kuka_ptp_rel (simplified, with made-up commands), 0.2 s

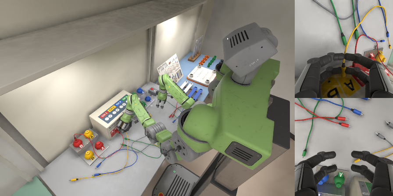R joints 8 -28 75 66 119 148 6, 442 -250 101, 0 0 -100, -26 97 0, 33, tips 18 -25 131, 18 24 131, -18 24 130, -18 -25 131. L joints -26 21 32 42 22 -134 -19, 553 97 42, 0 50 -87, 0 87 50, 0, tips 18 7 131, 18 -6 130, -18 -11 129, -18 10 129. Torso joints 720. Base. Camera 59 535 977, 41 -61 -68, -82 -58 3

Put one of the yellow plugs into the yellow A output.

R: PTP_REL {A1 -0.03, A2 0.16, A3 -0.08, A4 -0.12, A5 0.01, A6 -0.02, A7 0.04}
R: GRIP(33.6)
L: PTP_REL {A1 0.00, A2 0.34, A3 -0.25, A4 -0.25, A5 -0.10, A6 0.20, A7 -0.08}
L: SET_thumb({thumb_x 0.0, thumb_y 25.5, thumb_z 12.5})
L: SET_index({index_x 0.0, index_y -33.0, index_z 18.6})
L: SET_middle({middle_x 0.0, middle_y -28.0, middle_z 15.5})
L: SET_ring({ring_x 0.0, ring_y 29.0, ring_z 16.0})
